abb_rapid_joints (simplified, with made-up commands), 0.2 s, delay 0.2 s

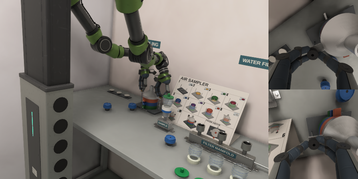R joints -21 33 52 -33 -99 -67, 617 -73 127, 1 7 -100, 6 100 7, 16, tips 0 -17 145, 12 15 146, -12 16 146. L joints -9 32 53 33 -100 67, 618 88 127, 4 6 -100, -54 -84 -8, 16, tips 0 18 144, 12 -16 146, -12 -15 146. Torso joints 826. Base. Camera -529 -871 582, 71 64 -30, 69 -72 9
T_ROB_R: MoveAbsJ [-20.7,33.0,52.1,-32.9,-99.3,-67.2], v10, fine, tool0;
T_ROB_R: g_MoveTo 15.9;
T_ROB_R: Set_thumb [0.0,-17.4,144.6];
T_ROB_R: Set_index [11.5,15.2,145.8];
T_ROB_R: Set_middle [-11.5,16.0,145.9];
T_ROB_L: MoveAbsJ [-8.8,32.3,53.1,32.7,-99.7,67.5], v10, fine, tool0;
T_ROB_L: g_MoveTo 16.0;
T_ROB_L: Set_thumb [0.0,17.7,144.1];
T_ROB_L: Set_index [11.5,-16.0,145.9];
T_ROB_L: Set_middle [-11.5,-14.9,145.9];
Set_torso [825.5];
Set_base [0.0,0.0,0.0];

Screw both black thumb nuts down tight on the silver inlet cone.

T_ROB_R: MoveAbsJ [-18.0,41.7,36.7,-15.7,-111.4,-26.4], v400, fine, tool0;
T_ROB_R: g_MoveTo 1.4;
T_ROB_R: Set_thumb [0.0,-2.2,138.6];
T_ROB_R: Set_index [11.5,5.5,142.1];
T_ROB_R: Set_middle [-11.5,5.5,142.3];
T_ROB_L: MoveAbsJ [-11.5,40.3,39.3,15.7,-112.4,26.9], v400, fine, tool0;
T_ROB_L: g_MoveTo 1.5;
T_ROB_L: Set_thumb [0.0,4.6,138.9];
T_ROB_L: Set_index [11.5,-5.4,142.4];
T_ROB_L: Set_middle [-11.5,-5.3,142.5];
